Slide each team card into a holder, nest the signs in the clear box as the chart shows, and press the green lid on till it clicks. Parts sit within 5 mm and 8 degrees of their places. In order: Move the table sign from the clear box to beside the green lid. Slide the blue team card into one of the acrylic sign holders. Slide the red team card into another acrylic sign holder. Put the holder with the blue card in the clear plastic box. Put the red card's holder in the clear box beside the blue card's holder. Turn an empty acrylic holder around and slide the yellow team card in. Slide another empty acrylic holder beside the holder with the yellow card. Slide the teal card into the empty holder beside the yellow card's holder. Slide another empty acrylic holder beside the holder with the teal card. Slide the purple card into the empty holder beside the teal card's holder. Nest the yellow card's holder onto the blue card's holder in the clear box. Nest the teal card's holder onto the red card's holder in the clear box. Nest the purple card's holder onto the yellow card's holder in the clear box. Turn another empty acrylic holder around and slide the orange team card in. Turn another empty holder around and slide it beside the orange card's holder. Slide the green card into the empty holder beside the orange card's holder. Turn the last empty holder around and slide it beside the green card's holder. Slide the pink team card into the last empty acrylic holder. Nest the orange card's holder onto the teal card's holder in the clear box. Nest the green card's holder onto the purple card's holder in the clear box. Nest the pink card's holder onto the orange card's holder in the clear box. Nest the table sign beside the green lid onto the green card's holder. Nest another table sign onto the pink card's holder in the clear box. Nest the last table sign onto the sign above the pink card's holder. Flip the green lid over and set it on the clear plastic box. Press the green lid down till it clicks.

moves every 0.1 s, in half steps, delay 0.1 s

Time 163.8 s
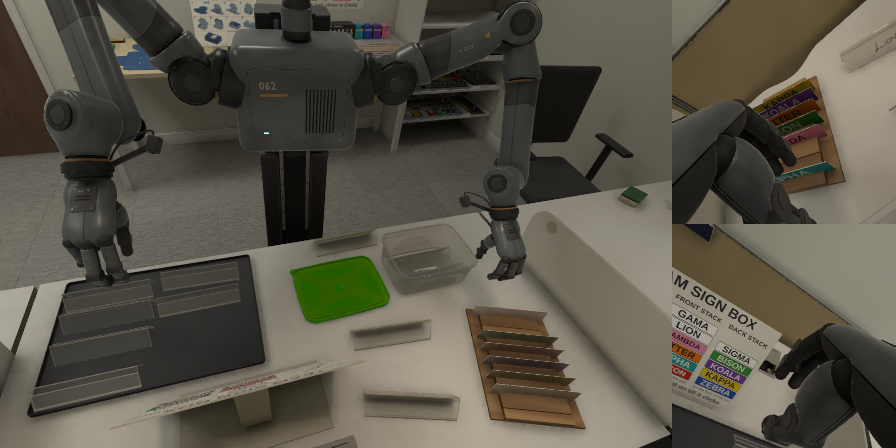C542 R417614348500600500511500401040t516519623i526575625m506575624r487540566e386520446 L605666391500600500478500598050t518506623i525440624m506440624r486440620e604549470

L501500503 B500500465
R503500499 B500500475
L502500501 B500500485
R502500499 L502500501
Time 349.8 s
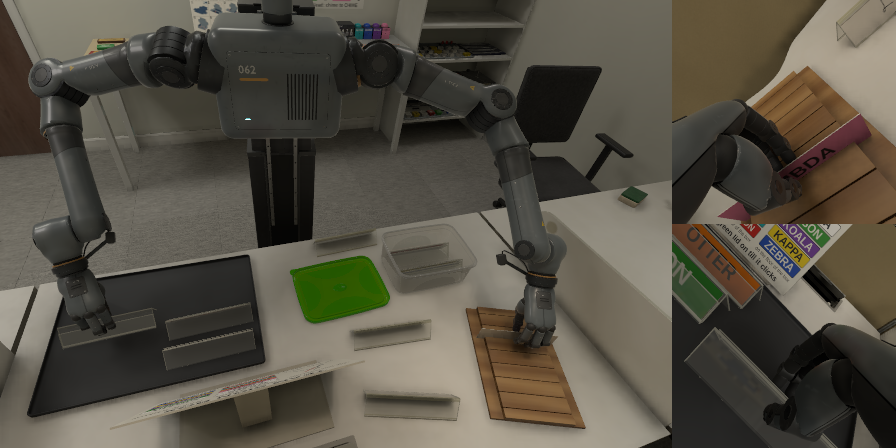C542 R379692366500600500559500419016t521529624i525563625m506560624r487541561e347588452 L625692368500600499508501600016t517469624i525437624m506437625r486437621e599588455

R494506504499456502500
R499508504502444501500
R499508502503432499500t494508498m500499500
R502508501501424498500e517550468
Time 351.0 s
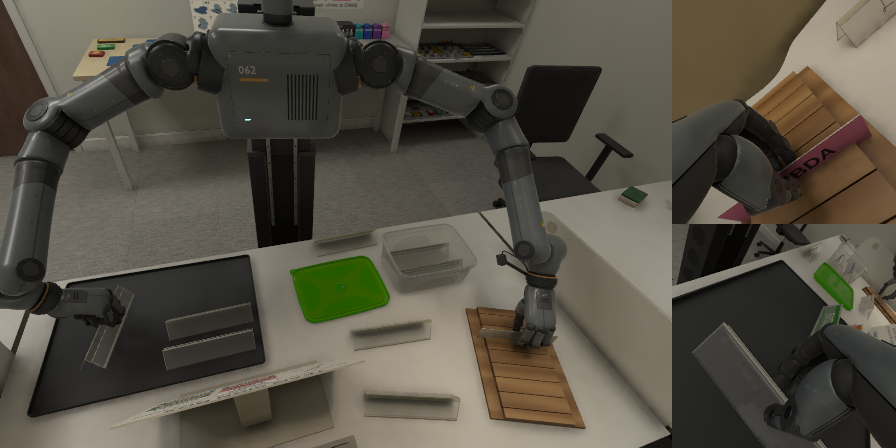C542 R378692367500600499585500552017t518528624i525564625m506560624r487541561e357604428 L625692368500600499508501600016t517469624i525437624m506437625r486437621e599588455

R502508501500422500500
R500508500500422500500e522504459
R500508500499424502500
R500508500499424502500
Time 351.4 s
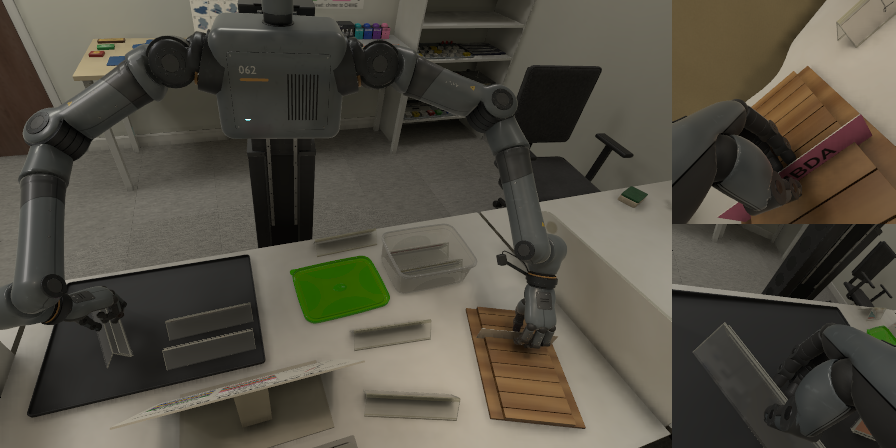C542 R378692367500600500545500589017t518528624i525564625m506560624r487541561e361604420 L625692368500600499508501600016t517469624i525437624m506437625r486437621e599588455

R500510500500424500500
R500510500500424500500
R500510500499424502500
R500510500499424502500
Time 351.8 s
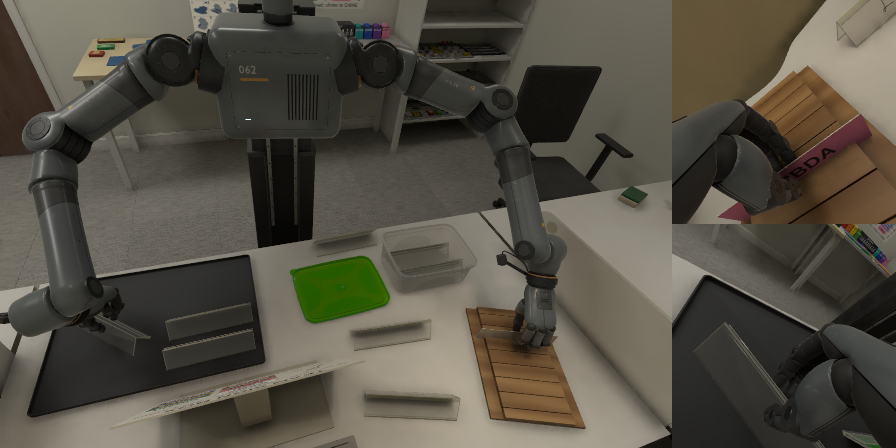C542 R378692367500600500492500600017t518528624i525564625m506560624r487541561e363604416 L625692368500600499508501600016t517469624i525437624m506437625r486437621e599588455

R501510503500426500500
R506508524500448500500
R511510549500478500500
R524510561
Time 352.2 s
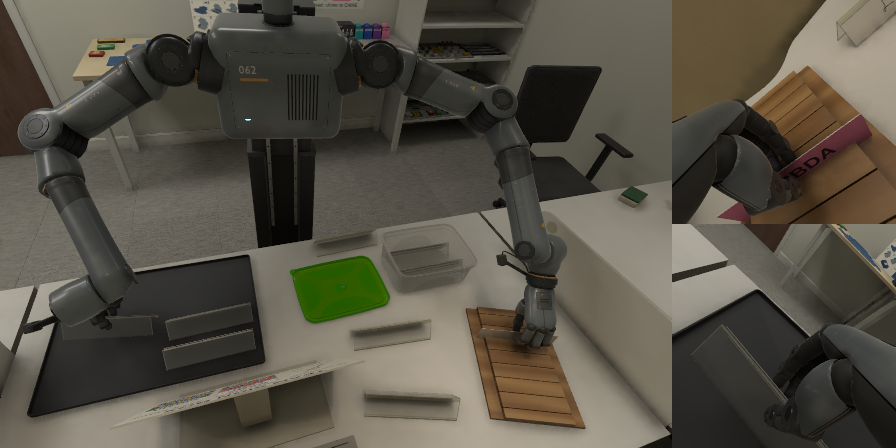C542 R379692371499600500458500591017t516528624i525563625m506560625r487541561e360602419 L625692368500600499508501600016t517469624i525437624m506437625r486437621e599588455

R538508562i500495499m500497498
R554508549
R567508532
R575508523t502508498
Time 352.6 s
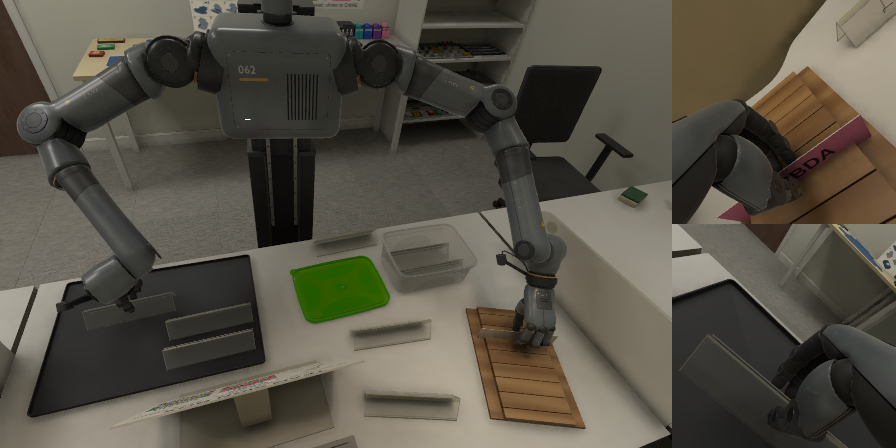C542 R389692381499600499457500590017t514528624i525562625m506561624r487541561e359603422 L625692368500600499508501600016t517469624i525437624m506437625r486437621e599588455

R574506520
R576506521e521522485
R576506521e523520479
R574506520e524520477
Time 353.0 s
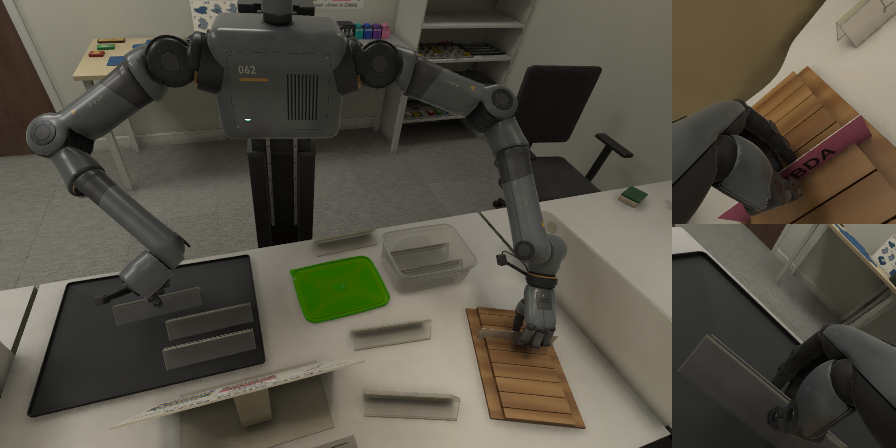C542 R405692385499600499457500590017t514528623i525562625m506561624r487541561e363607419 L625692368500600499508501600016t517469624i525437624m506437625r486437621e599588455

R572506519e524512471
R551506513e518504475
R521506506t503508499
hold
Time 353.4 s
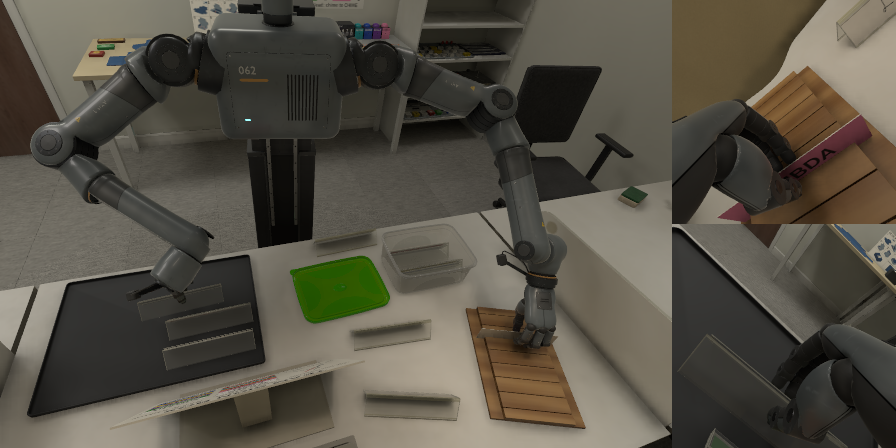C542 R415692388499600500457500590017t515528623i525562625m506561624r487541561e366608415 L625692368500600499508501600016t517469624i525437624m506437625r486437621e599588455

R502506501
R504506501
R526506506
R554506515
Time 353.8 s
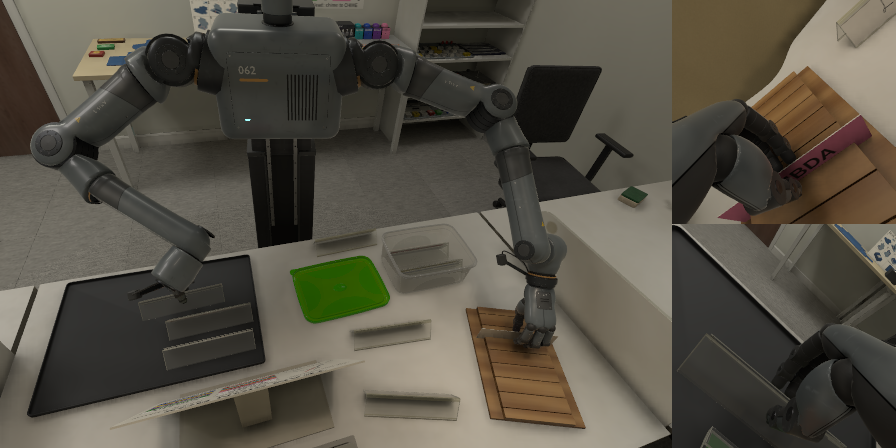C542 R417692388500600500457500590017t516528624i525562625m506561624r487541561e367609414 L624692368500600499508501600016t517469624i525437624m506437625r486437621e599588455

R570506518
R568506518e534514472
R544506513e523500473
R519506505
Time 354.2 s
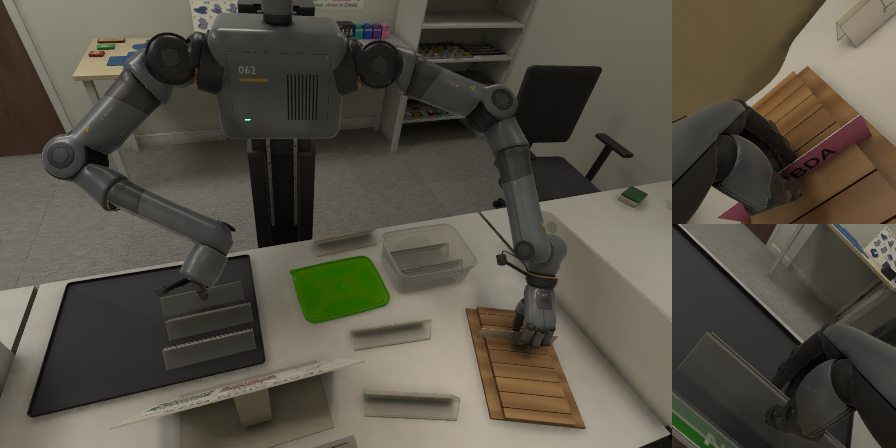C542 R429692392499600499457500590017t516528624i525562625m506561624r487541561e373612410 L625692368500600499508501600016t517469624i525437624m506437625r486437621e599588455

hold
hold
R500500500
hold
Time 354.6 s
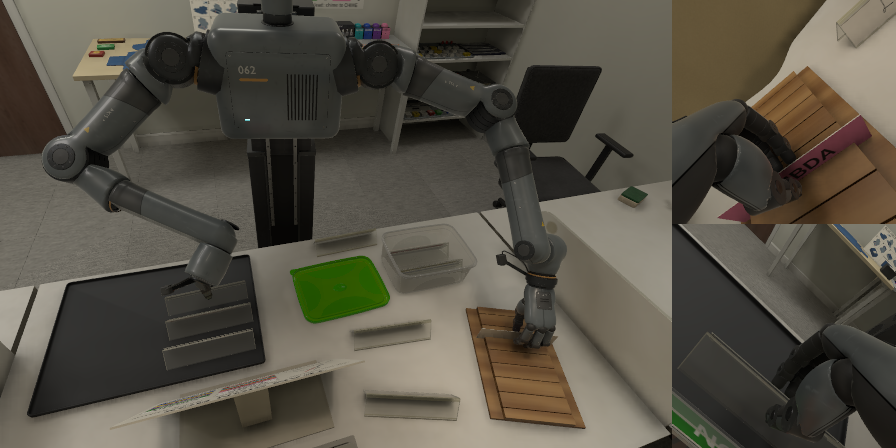C542 R430692392500600500457500590016t516528624i525562625m506560624r487541561e373612409 L625692368500600499508501600016t517469624i525437624m506437625r486437621e599588455

hold
hold
R500500500
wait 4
Rt501504499i500498500m500498500 Lt500493500i500504500m500505500r500505500
Rt500501500i500499500m500499500
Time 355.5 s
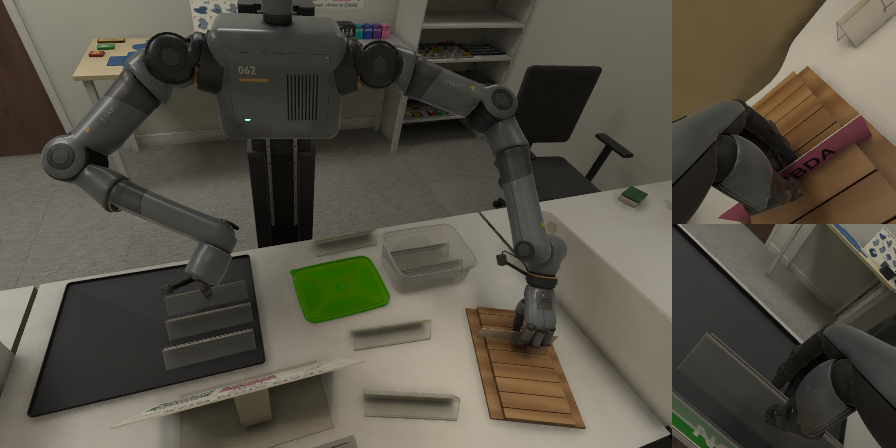C542 R430692392500600500457500590016t517529624i525562625m506560624r487541561e373612409 L625692368500600499508501600013t517468624i525438624m506438625r486438621e599588455

Rt500499500i500501500m500501500 Lt500493499i500504500m500505500r500505500
Rt500498500i500502500m500502500 Lt500494499i500504500m500505500r500505500
Rt500498500i500502500m500503500 Lt500495500i500504500m500505500r500505500
Rt500497500i500503500m500503500 Li500504500m500505500r500505500
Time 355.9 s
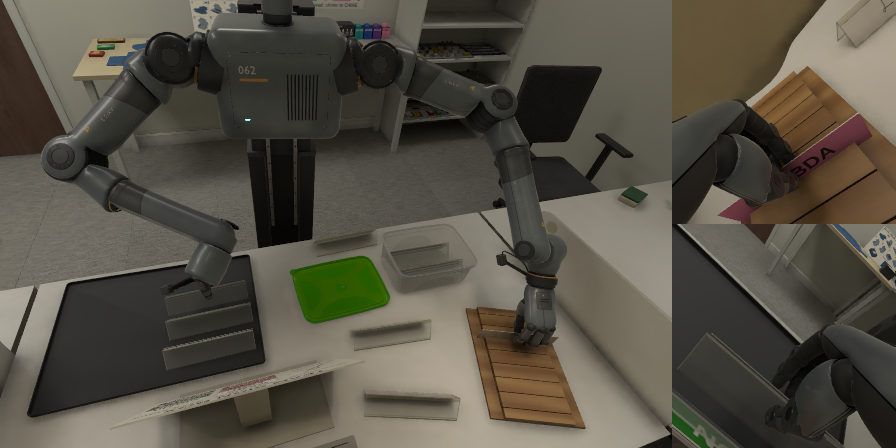C542 R430692392500600500457500590020t516527624i525564625m506562624r487541561e373612409 L625692368500600499508501600000t517460624i524443625m506445625r487445621e599588455

Rt500493499i501508499m500508500r500500502 Lt500502500i500505500m500501500r500501500
Rt500490500i501512500m500513501r500499503 Lt500499499i500503500m500501499r500501500
Rt500493500i501510500r500499504 Lt501492498i500501499m500502499r500502499
Lt501487496i500502498m500504498
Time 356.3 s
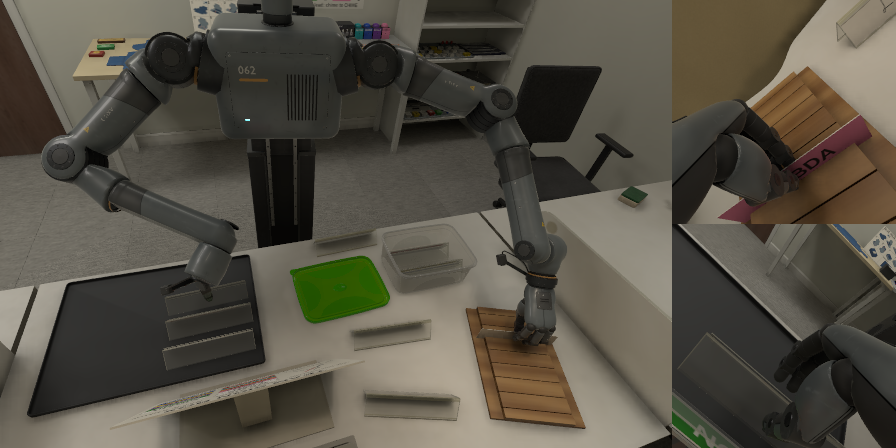C542 R430692392500600500457500590040t516518624i526575625m506574625r487540564e373612409 L625692368500600499508501600000t516461624i524446625m506446625r487446621e599588455

Rm500502500r500500502 Lt502485495i500504498r500502499
Lm500505498r500503499
Lt502488496
hold
L500486500
R500504500 L500458500
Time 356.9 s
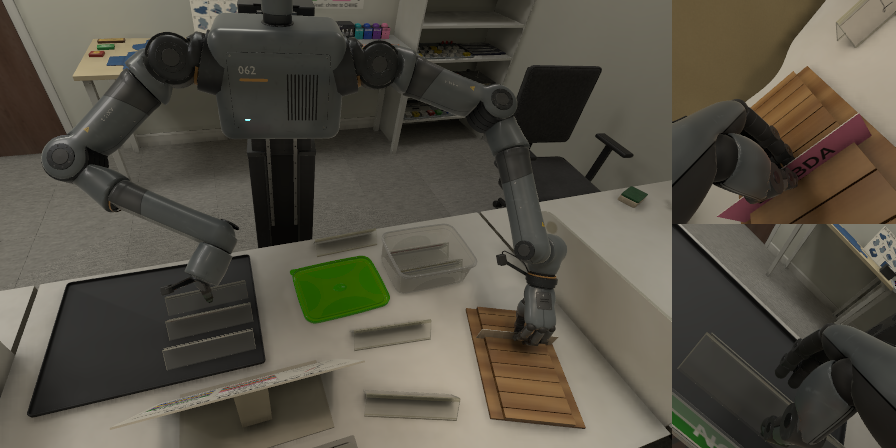C542 R430692392500600500457500590043t516517624i526577625m506576625r487540566e373612409 L624692368500600500508500600000t516459624i524446624m506446625r487446621e599587455

R500494500 L496432499
R497468501 L487424501
R497450501e484464485 L467434502502498501500
R500448500e486458480 L440460505506498502500i499506498
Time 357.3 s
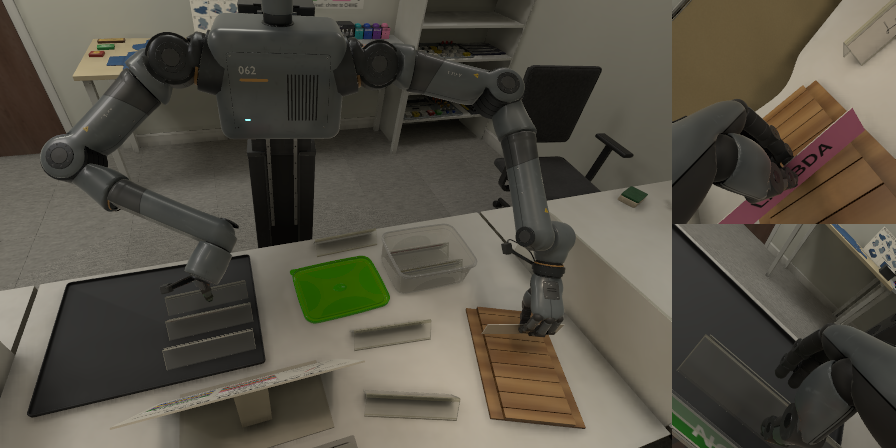C542 R430688392500600500457500590043t516517624i526577625m506576625r487540566e371608408 L623678368501600500508500600000t517459624i524445624m506447625r487448621e601574459

R500454500502504501500 L417480504506498502500
R500472500503534499500 L403490507505496504500
R500490500501570498500 L398488508507496505500
R498500499500592500500 L395486511507496503500
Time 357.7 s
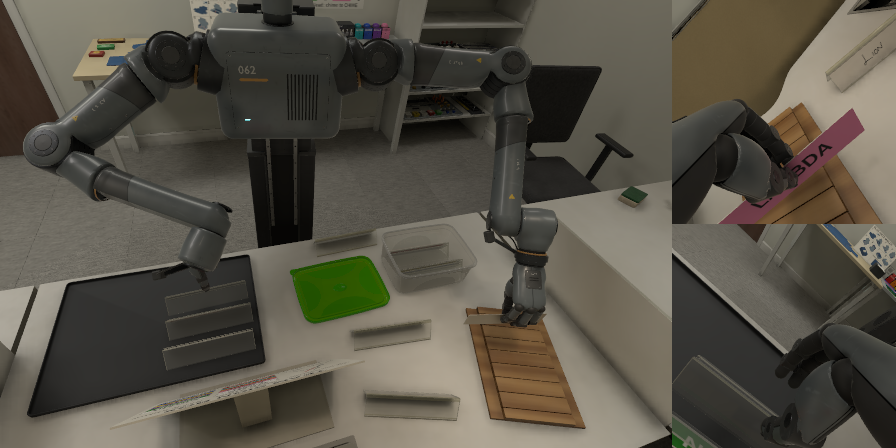C542 R430680392500600500473500596043t516517624i526577625m506576625r487540566e367603410 L605674370499600504505496600000t517459624i524445625m506447625r487448621e601568463

R498500499502602501500 L391486509506496502500
R498500499503608499500e454486564 L388486508507496503500
R500500500501608498500 L388486508507494503500
R500500500501606498500 L389488509507494503500
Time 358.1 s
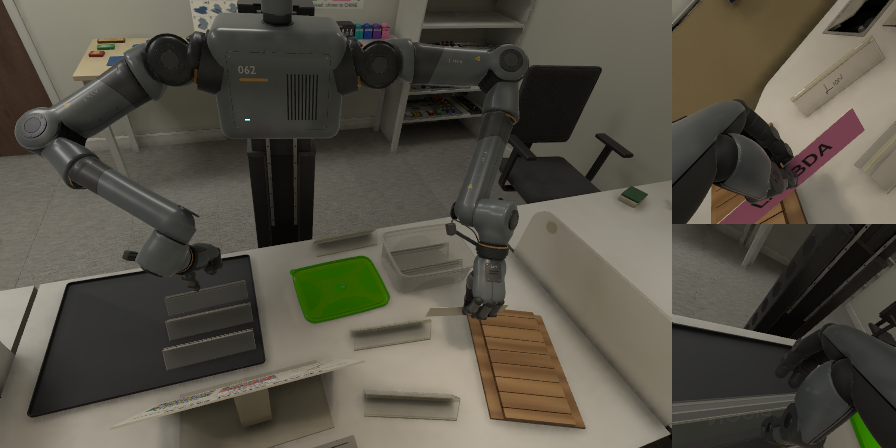C542 R430680392499600500547500588043t516517624i526577625m506576625r487540566e358600422 L582670372498600509502491600000t517459624i524445625m506447625r487448621e601570465

R498500499501608498500 L387490510507496503500
R498500499501608498500 L388494508507496503500
R498502499500608500500 L388500508508496501500
R498502499498600499500 L396502509508496501500
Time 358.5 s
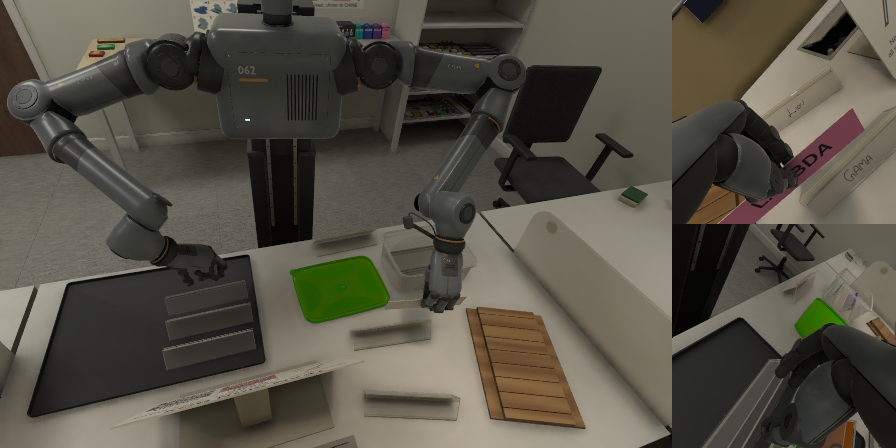C542 R429680392499600501596501528043t516517624i526577625m506576625r487540566e350590436 L558668374496599515498485599000t517459624i524445625m506447625r487448621e601578461

R500500500499590497500 L407502509507496503500
R503498503499584497500 L412502507506496502500
R506498502499584497500e515572628 L409502508506498500500
R502498501498588499500 L409500508506498500500
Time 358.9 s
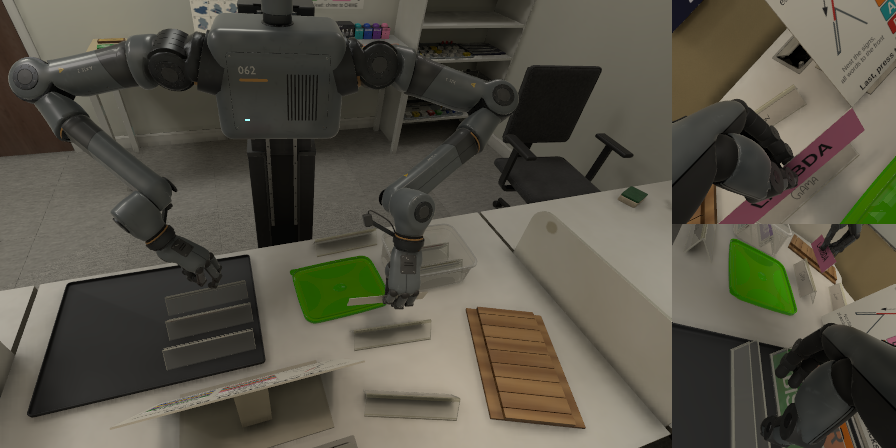C542 R430680392500600501593501463043t516517624i526577625m506576625r487540566e349594455 L537668376495598519495480598000t517459624i524445625m506447625r487448621e598591454

R479492488497576501500e546576625 L402500509507496503500
R456478470497552501500e523520563 L394502508507494503500
R438470455499536502500 L390504507508494501500
R427466446500534500500 L386502505508496501500
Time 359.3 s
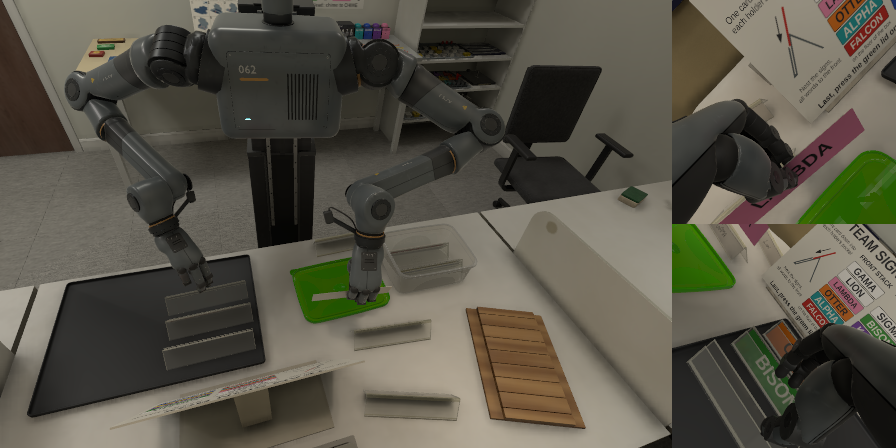C542 R424676388500600500565500424043t516517624i526577625m506576625r487540566e354602472 L515668378493597524492475597000t517459624i524445625m506447625r487448621e589605442

R421460444500536500500 L386502507508496501500e433556435
R421456444499536502500 L389500511508496501500e426548435
R430460449499534502500 L389500511506496502500e420544441
R438466455499530502500 L387502510507494503500e415534442
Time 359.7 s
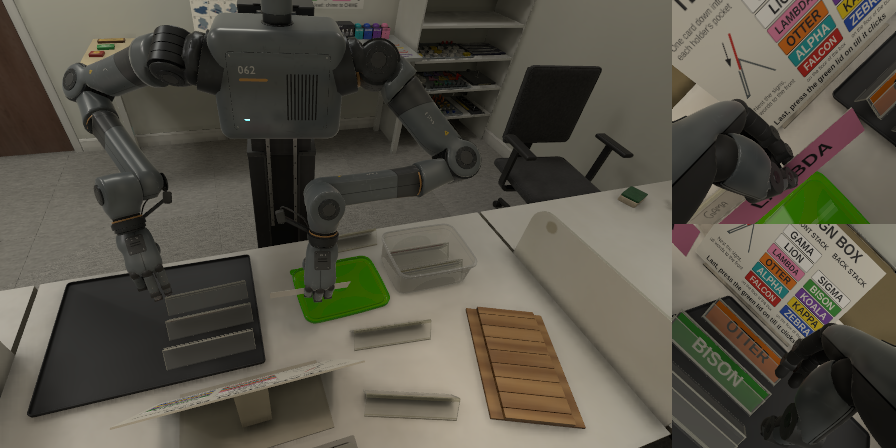C542 R408668376501600500543500410043t516517624i526577625m506576625r487540566e353599473 L491668380492595530489469595000t517459624i524445625m506447625r487448621e573616428

R457478468499520502500 L388504508507494503500e414522441
R482490485500508500500 L389506509507496503500e410520450
R497498497500502500500 L389510509507496503500e403522463
L391514509506496502500e400520470
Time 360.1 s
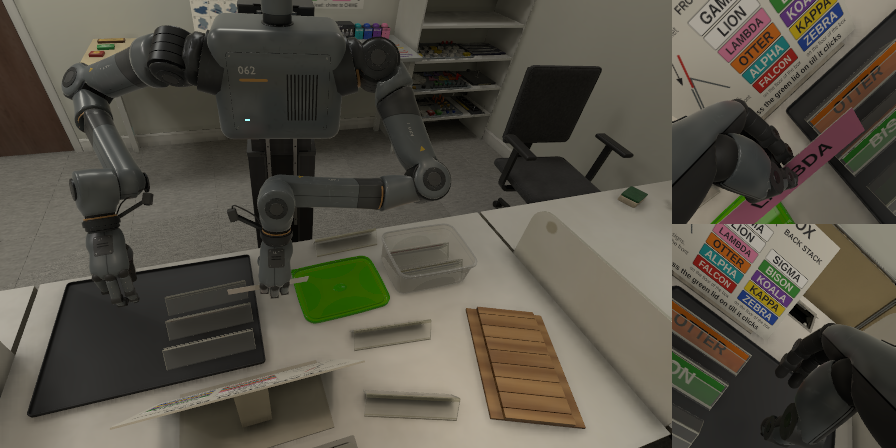C542 R400664370500600500531500405043t516517624i526577625m506576625r487540566e353600472 L466669382489593535486464592000t517459624i524445625m506447625r487448621e553621417

R501500503 L391518509506494502500e399514478
L389518509507494503500e397508484
L398518508507496503500e403502490
L412516507506496502500e416500495
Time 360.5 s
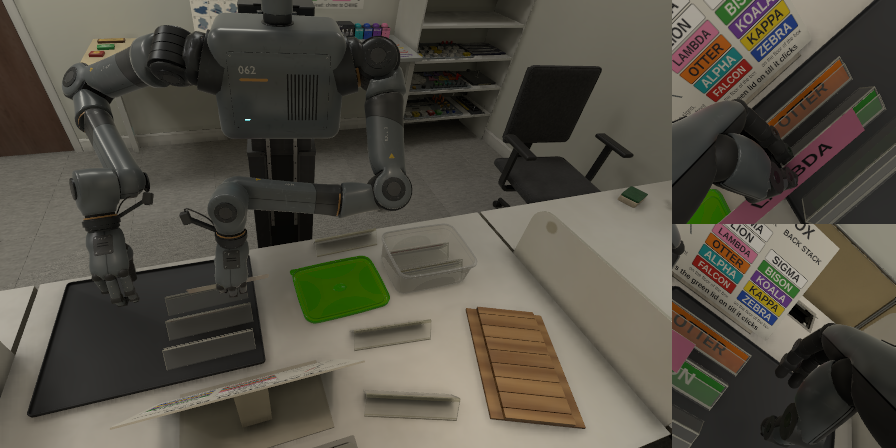C542 R401664370500600500531500405043t516517624i526577625m506576625r487540566e353600472 L442673385487591540483459589000t517459624i524445625m506447625r487448621e531623413

L440510505
L475504503
hold
hold
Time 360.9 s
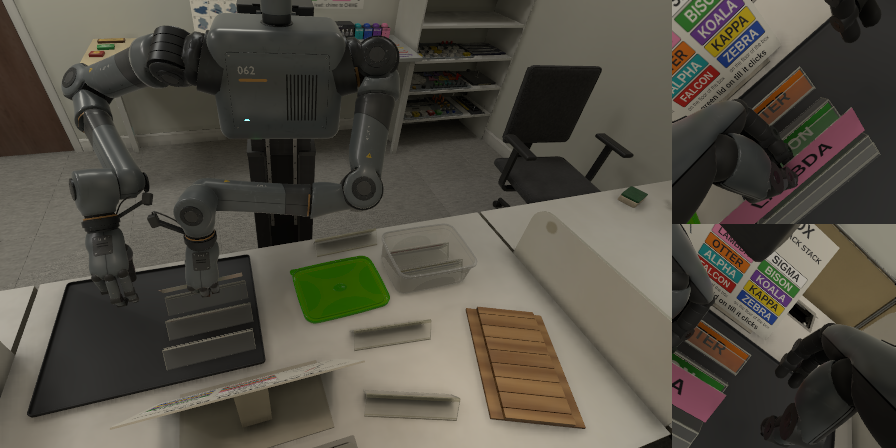C542 R400664370500600500531500405043t516517624i526577625m506576625r487540566e353600472 L432674386486590541482457588000t517459624i524445625m506447625r487448621e523623413

hold
hold
L497506507496500499500
L494514515493500497500
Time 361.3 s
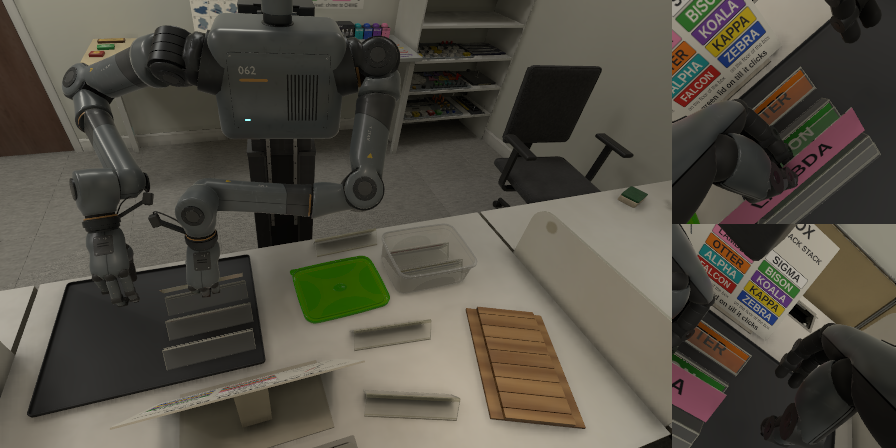C542 R401664370500600500531500405043t516517624i526577625m506576625r487540566e353600472 L432675386486590541482457589000t517459624i524445625m506447625r487448621e523623414

L493518519491500496500
L494518517491500496500
L496518509t501489496i499507497m500505497r500500501
L499520502
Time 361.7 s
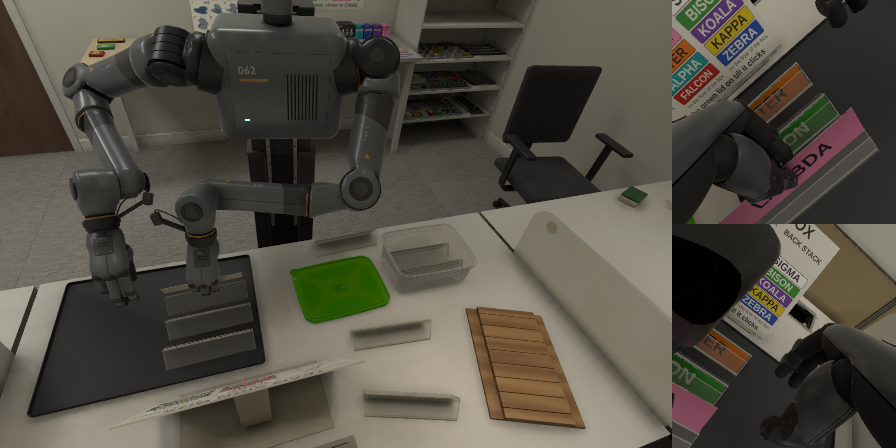C542 R401664370500600500531500405043t516517624i526577625m506576625r487540566e353600472 L431678389488593535481464591000t517459624i524445625m506447625r487448621e522624415

L501516496
L502512494r500503499
L501510496
L503510499
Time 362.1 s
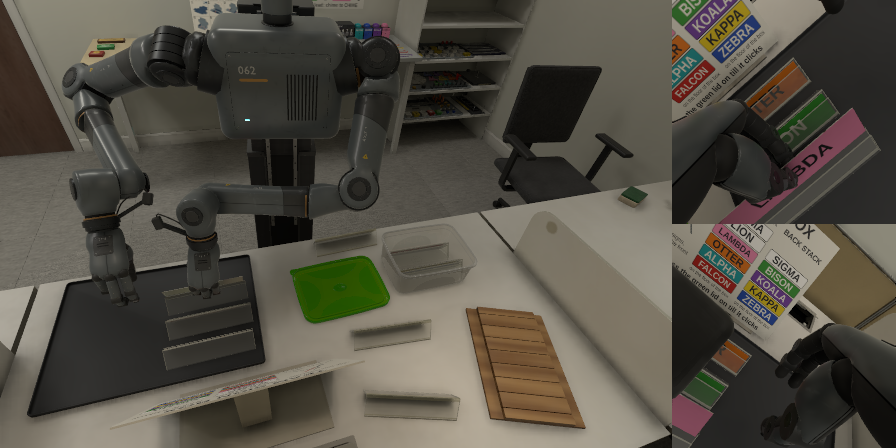C542 R401664370500600500531500405043t516517624i526577625m506576625r487540566e353600472 L431682388488593535481464591000t517459624i524446624m506447624r487449621e522625415

L502508501
L501508503
L499508504
L498510506
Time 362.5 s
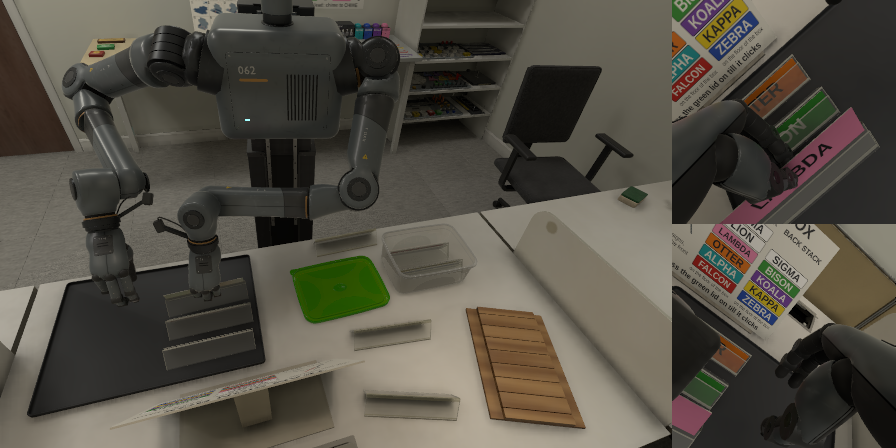C542 R401664370500600500531500405043t516517624i526577625m506576625r487540566e353600472 L431684389488593535481464591000t517459624i524446624m506447624r487449621e521625416

L497510507
L497510507
L496508509
L496506511
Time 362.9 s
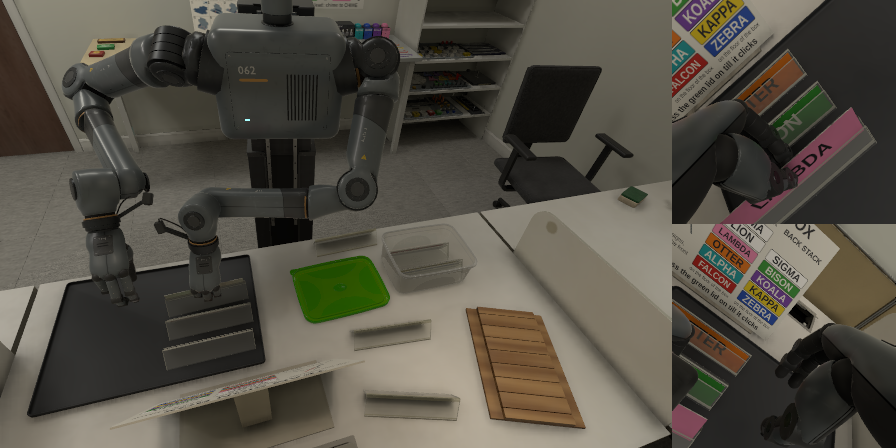C542 R401664370500600500531500405043t516517624i526577625m506576625r487540566e353600472 L430686390488593535481464591000t517459624i524446624m506447624r487449621e521626417

hold
hold
hold
Lt500494498i500503499m500502499r500501500
L502498501t501500500i500501500m500501500r500501500
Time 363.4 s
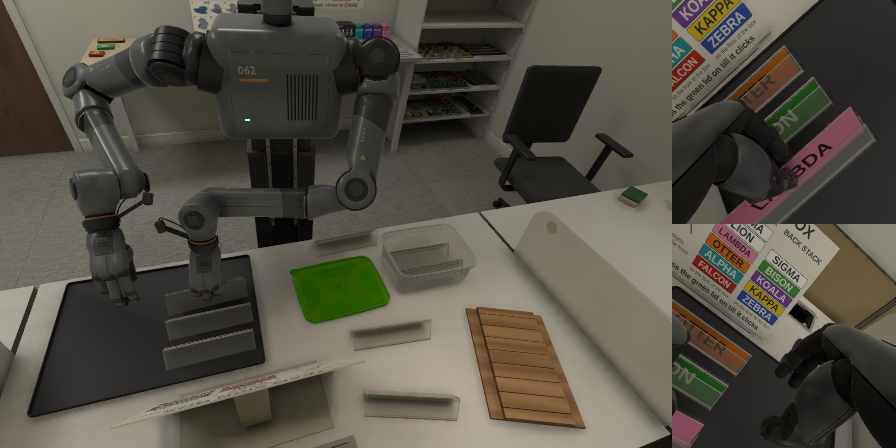C542 R401664370500600500531500405043t516517624i526577625m506576625r487540566e353600472 L430686391488593535481464591000t517459624i524445624m506447624r487449621e521626417

L502496501t500501500i500499500m500499500r500499500
L500496500t500501500i500498500m500498500r500498500
Lt500502500i500498500m500497500r500497500
L501494498t500503500i500497500m500497500r500496500
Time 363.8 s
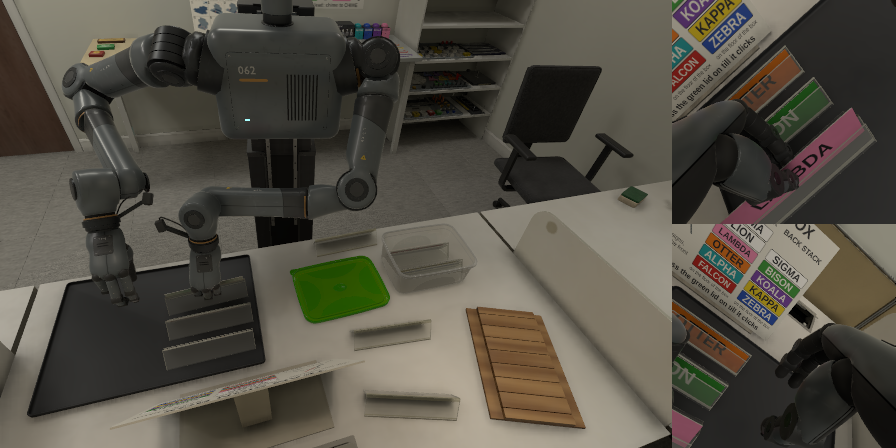C542 R401664370500600500531500405043t516517624i526577625m506576625r487540566e353600472 L430686391488593535481464591000t517461624i524443625m506446624r487448621e521626417

L507478492498500499500t500508500i501493500m500493500r499493499e509490488
L519462484496500499500m500493500r499493499
L545450477493500497500i500497500r499493500
L570446475489498496500
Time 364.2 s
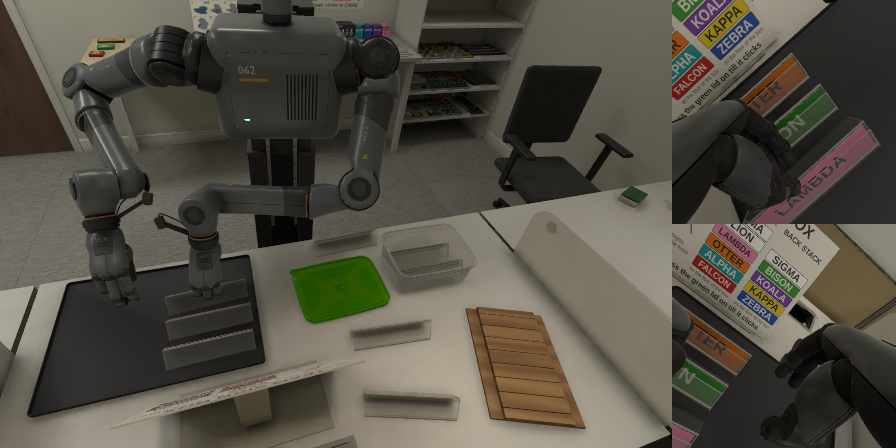C542 R400664370500600500531500405043t516517624i526577625m506576625r487540566e353600472 L433680389489594533481466592014t517468624i525437624m506438624r486440620e526624415

L585450473485498494500
L591458471485498494500e578484492
L594468468485498494500e579480494
L595476464486498492500e578480502
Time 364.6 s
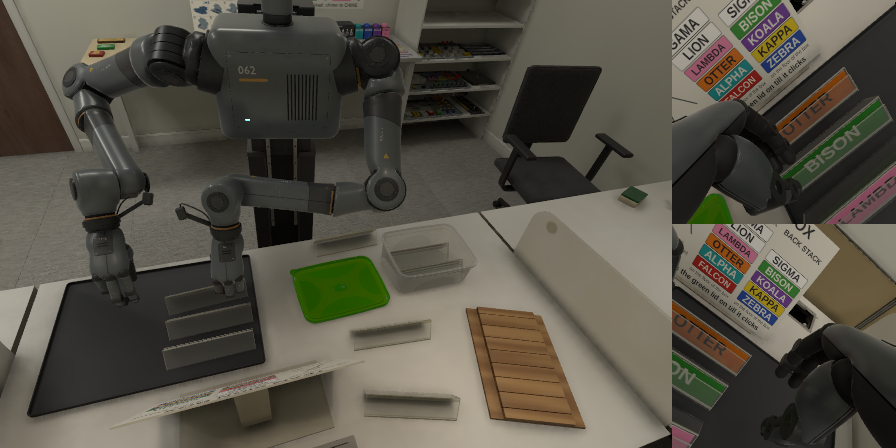C542 R401664370500600500531500405043t516517624i526577625m506576625r487540566e353600472 L451670382492597522478477595015t517469624i525437624m506437624r486437621e543621413

L595482464484498492500e576478508
L596484462483496494500e577476512
L595486464483498494500e575474516
L595486464486498492500e572472519
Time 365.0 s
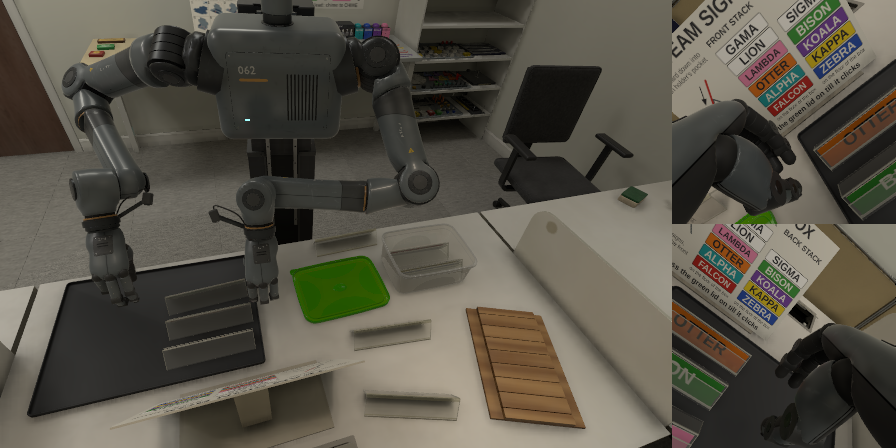C542 R401664370500600500531500405043t516517624i526577625m506576625r487540566e353600472 L472666374496599510475489596015t517469624i525437624m506437624r486437621e559616416

L585488469488498493500e562472522
L568490473489498496500e550476519
L541494484493498497500
hold
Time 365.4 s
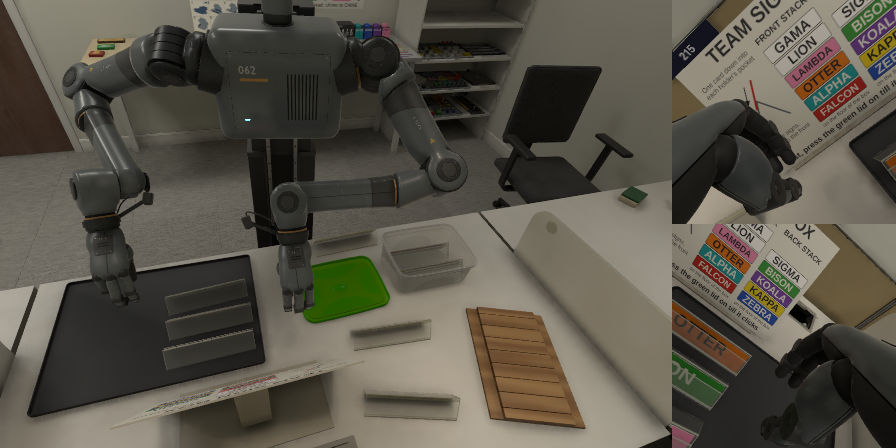C542 R401664370500600500531500405043t516517624i526577625m506576625r487540566e353600472 L489664367500600501474499596015t517469624i525437624m506437624r486437621e570611420

hold
hold
B500500501
B499500506
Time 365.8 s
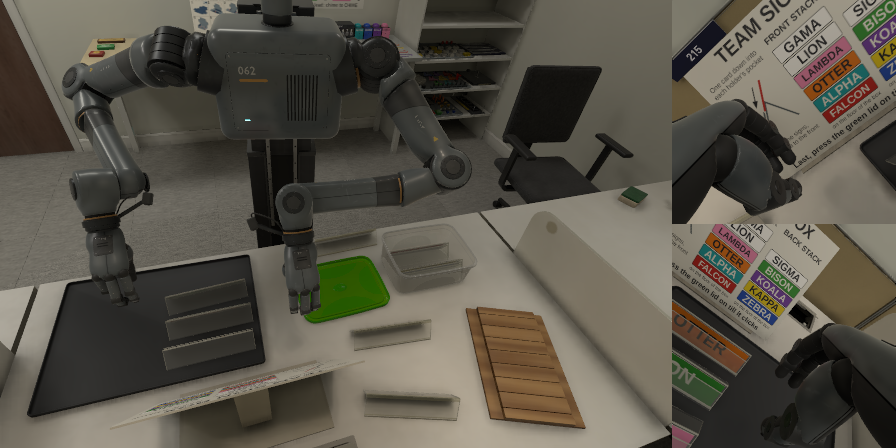C542 R400664370500600500531500405043t516517624i526577625m506576625r487540566e353600472 L489664367500600500473500596015t517469624i525437624m506437624r486437621e570611420

B498500517
B497500532
R503500499 L502500501 B496500544
L504500502 B495500554
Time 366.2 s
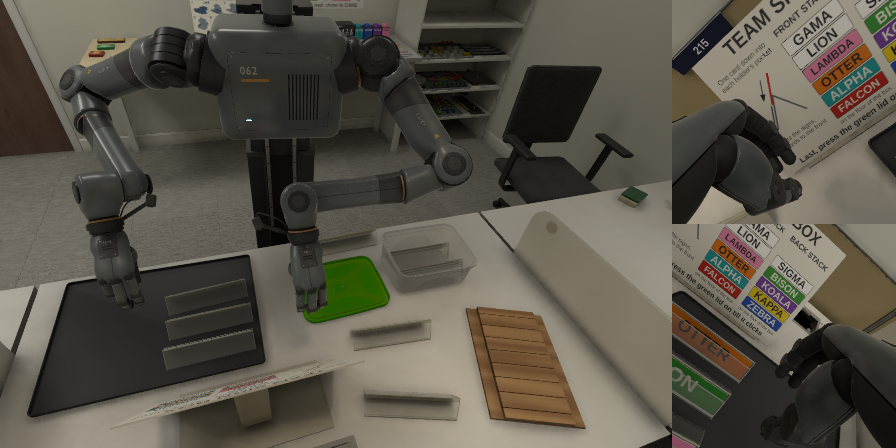C542 R407664367500600500537500407043t516517624i526577625m506576625r487540566e354600464 L496664369500600500467500595015t517469624i525437624m506437624r486437621e574611429

L504500502 B494500562
R502498501 B493500569
B493499574
B492499578
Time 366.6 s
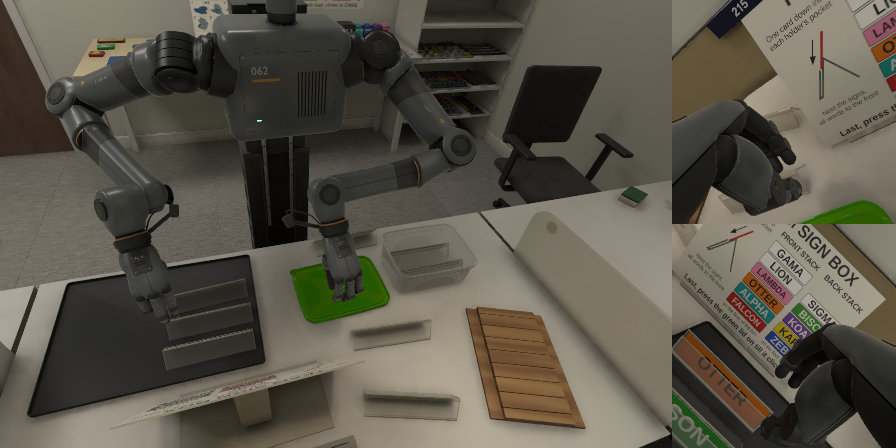C542 R429664359500600500554500416043t516517624i526577625m506576625r487540566e358600443 L516664378500600500450500587015t517469624i525437624m506437624r486437621e581611454

L502500501 B492499578
B492499575
B493499572
B494499567
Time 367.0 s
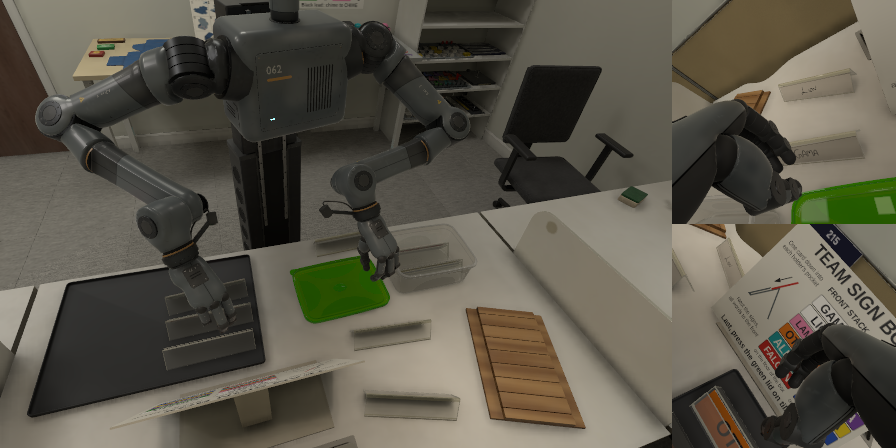C542 R457664356500600500572500431043t516517624i526577625m506576625r487540566e368600422 L537664395500600500431500573015t517469624i525437624m506437624r486437621e583611483

B494499559
B495500550
L499500498 B496500539
R497500499 B498500526
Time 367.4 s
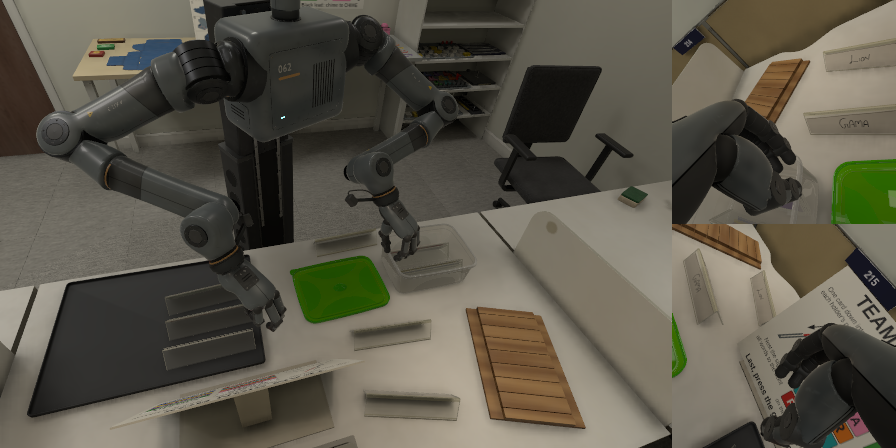C542 R477664358500600500583500444043t516517624i526577625m506576625r487540566e378600409 L549664410500600500420500560015t517469624i525437624m506437624r486437621e580611502

B499500514
R497502499 L498500497 B495500504
B483500500
R497498502 B468500499
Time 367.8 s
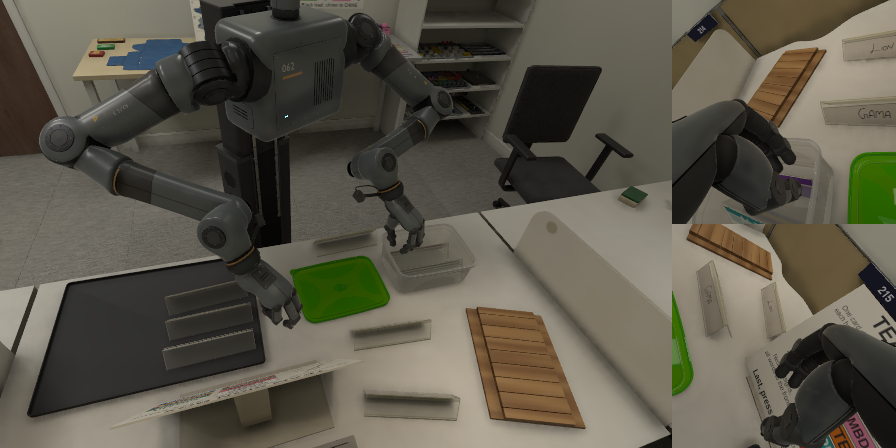C542 R481664359500600500585500447043t516517624i526577625m506576625r487540566e377600409 L551664413499600500418499557015t517469624i525437624m506437624r486437621e577611507

B457500498
B453500498
B459500498
B473500499
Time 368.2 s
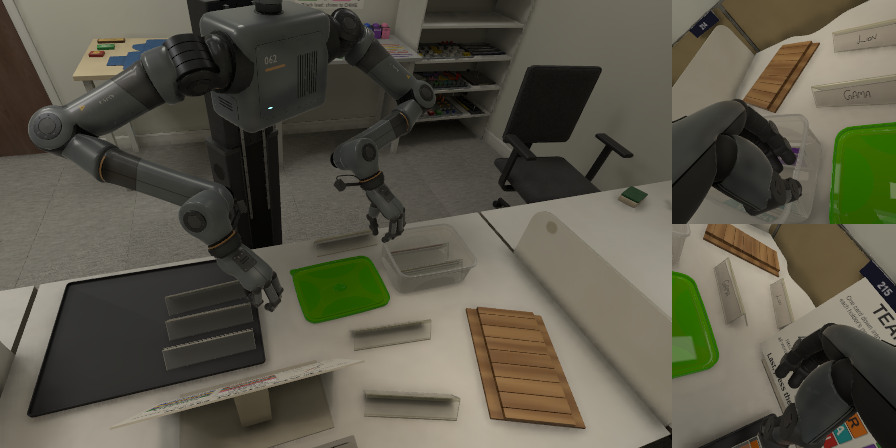C542 R466663372500600500585500447043t516517624i526577625m506576625r487540566e363600421 L536663426500600500418500557015t517469624i525437624m506437624r486437621e564611519

B489500498
L509506492 B499500492
B501500482
B500500468
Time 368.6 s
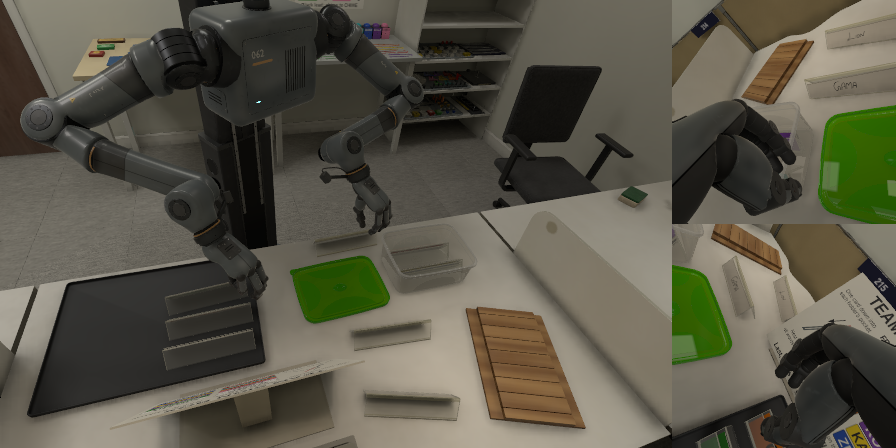C542 R461664374500600500584500445043t516517624i526577625m506576625r487540566e359600425 L533664427500600500419500559015t517469624i525437624m506437624r486437621e562611518

R493498504 L492496502 B500500455
R492498503 B500500444
B500500436
B500500430
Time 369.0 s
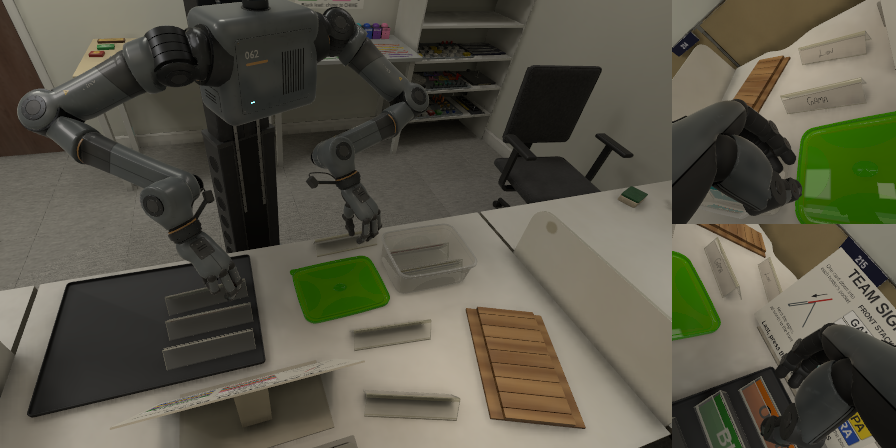C542 R442664374500600500575500434043t516517624i526577625m506576625r487540566e348600441 L520664417500600500428500569015t517469624i525437624m506437624r486437621e563611500

R500500500 L502500499500502500500 B500500425
B500500422
B500500422
B500500425
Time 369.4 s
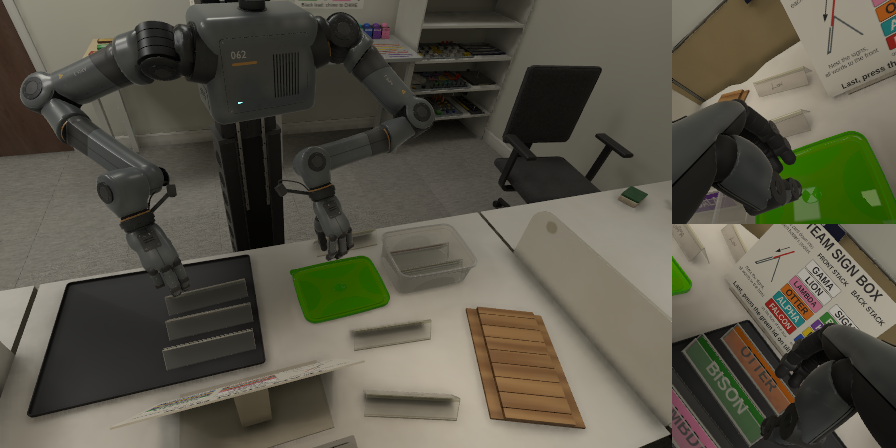C542 R414664379500600500559500419043t516517624i526577625m506576625r487540566e337599465 L500664402500600500446500584015t517469624i525437624m506437624r486437621e560611474

B500500430
B500500436
B500500445
B500500456
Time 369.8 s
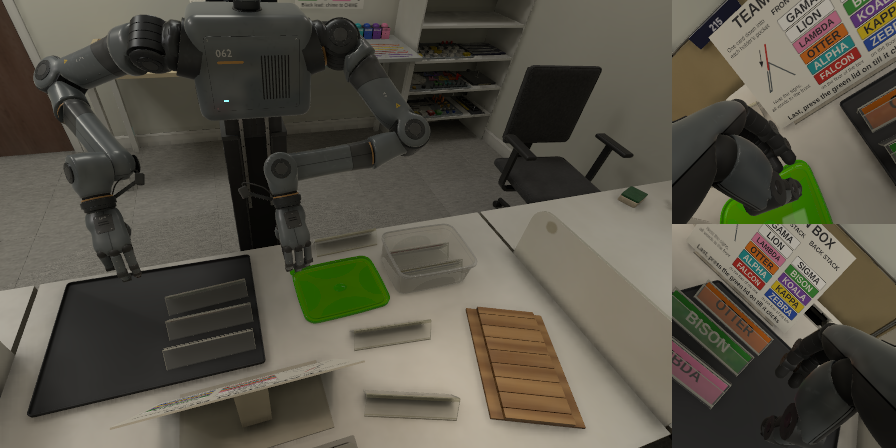C542 R389664388500600500541500409043t516517624i526577625m506576625r487540566e332599487 L478664394500600500464500593015t517469624i525437624m506437624r486437621e552611453

B500500467
R503500499 B500500479
hold
R503500499 L504500502500498500500
